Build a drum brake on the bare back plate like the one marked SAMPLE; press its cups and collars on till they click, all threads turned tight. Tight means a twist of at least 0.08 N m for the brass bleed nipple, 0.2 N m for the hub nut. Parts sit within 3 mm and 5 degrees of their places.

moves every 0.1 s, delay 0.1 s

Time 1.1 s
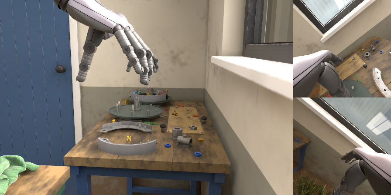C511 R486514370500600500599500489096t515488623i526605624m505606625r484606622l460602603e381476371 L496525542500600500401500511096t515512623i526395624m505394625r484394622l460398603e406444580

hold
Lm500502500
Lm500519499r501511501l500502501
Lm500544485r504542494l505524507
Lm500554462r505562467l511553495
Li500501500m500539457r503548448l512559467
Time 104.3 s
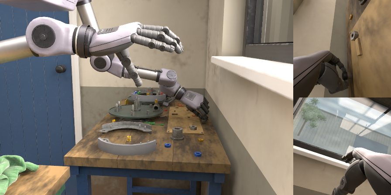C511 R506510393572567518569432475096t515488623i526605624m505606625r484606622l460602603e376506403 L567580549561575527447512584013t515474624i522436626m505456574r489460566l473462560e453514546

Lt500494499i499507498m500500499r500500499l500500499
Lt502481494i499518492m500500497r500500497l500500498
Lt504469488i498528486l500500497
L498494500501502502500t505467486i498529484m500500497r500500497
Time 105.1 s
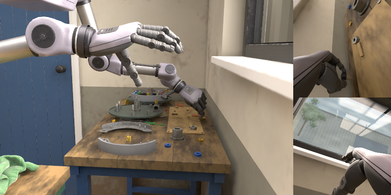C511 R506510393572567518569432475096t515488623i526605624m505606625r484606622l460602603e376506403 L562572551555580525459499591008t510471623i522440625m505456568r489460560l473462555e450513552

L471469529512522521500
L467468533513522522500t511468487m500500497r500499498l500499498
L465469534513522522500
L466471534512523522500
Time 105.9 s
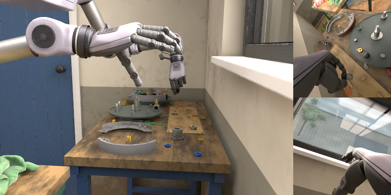C511 R506510393572567518569432475096t515488623i526605624m505606625r484606622l460602603e376506403 L537553576520592534532461587009t512471624i522439625m505455563r488458556l472461551e459501570

L494500504505509510500t511467486r500499499l500499500
hold
hold
hold
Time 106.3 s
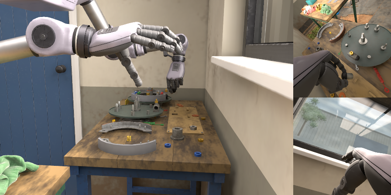C511 R506510393572567518569432475096t515488623i526605624m505606625r484606622l460602603e376506403 L535553577515592536542461582009t514471624i522439625m505455563r488457556l472460551e463502566

B501497500
B503487500
B507473500
B510459500
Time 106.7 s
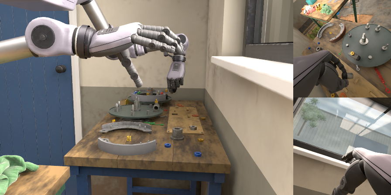C511 R507510388572567518569432475096t515488623i526605624m505606625r484606622l460602603e377506398 L535553572515592537542461582010t515472624i522439625m505455563r488457555l472460551e464502561

B513448500
B514442500
B515438500
B515439500
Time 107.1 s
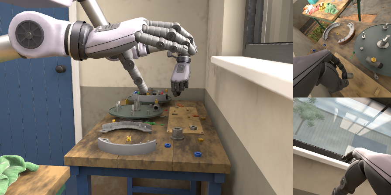C511 R510510364572567518569432475096t515488623i526605624m505606625r484606622l460602603e380506375 L539553548515592536542461582010t515472624i522439625m505455563r488457555l472460551e467502537

B514443500
B511453500
B508465500
B505479500
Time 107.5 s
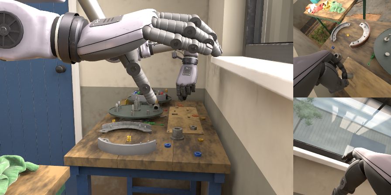C511 R513510344572567518569432476096t515488623i526605624m505606625r484606622l460602603e382506357 L541553528515592536542461582010t515472624i522439625m505455563r488457555l472460551e469502519

hold
hold
hold
hold
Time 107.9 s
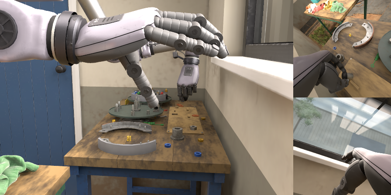C511 R513510341572567519569432475096t515488623i526605624m505606625r484606622l460602603e383506351 L541553526515592537542461582010t515472624i522439625m505455563r488457555l472460551e470502514

hold
hold
L494496514505510500500
L487494529511519500500
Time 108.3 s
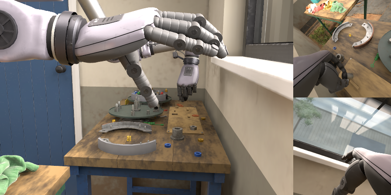C511 R513510341572567518569432475096t515488623i526605624m505606625r484606622l460602603e383506351 L541553526515592537543461581010t515472624i522439625m505455563r488457555l472460551e470502514

L480498543514522502500
L475506549515520505500
L470513547517519510500
L467517537517518514500
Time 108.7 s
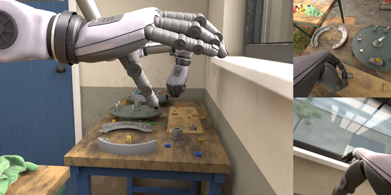C511 R513510341572567518569432475096t515488623i526605624m505606625r484606622l460602603e383506351 L531554547524583550569449552010t515472624i522439625m505455563r488457555l472460551e462501519

L467520519516516518500
L468522506516515521500
L472523495514513522500
L476523491513512524500
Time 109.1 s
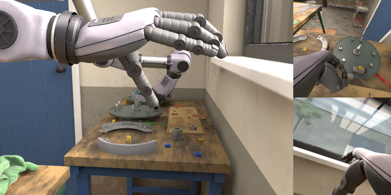C511 R513510341572567518569432475096t515488623i526605624m505606625r484606622l460602603e383506351 L520561552516577561588460527010t515472624i522439625m505455563r488457555l472460551e459507512

L482521492512512525500
L487520495511511525500
L492520503509510523500
L496518509507508518500
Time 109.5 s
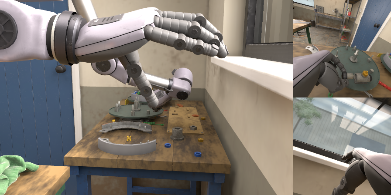C511 R513510341572567518569432475096t515488623i526605624m505606625r484606622l460602603e383506352 L511570551500569572600494506010t515472624i522439625m505455563r488457555l472460551e466513495

L499511508504505510500
hold
hold
L500500500
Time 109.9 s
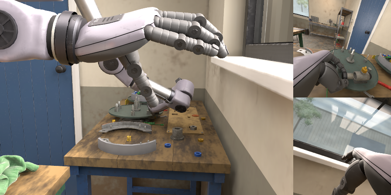C511 R513510341572567518569432475096t515488623i526605624m505606625r484606622l460602603e383506351 L511573553497566575600503502010t515472624i522439625m505455563r488457555l472460551e471512492

hold
hold
hold
L500500501
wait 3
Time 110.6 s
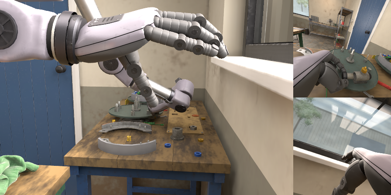C511 R513510341572567518569432475096t515488623i526605624m505606625r484606622l460602603e383506351 L511573554497566575600502502010t515472624i522439625m505455563r488457555l472460551e471512493

hold
L501500502500499500500
L502500504
L502499506500499500500
L501500506
L500500505
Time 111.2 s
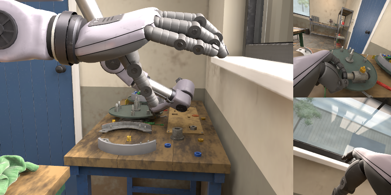C511 R513510341572567518569432475096t515488623i526605624m505606625r484606622l460602603e383506351 L512573555496566575600502503010t515472624i522439625m505455563r488457555l472460551e473511493

L501500505
L501500506
L502499507
L501499506
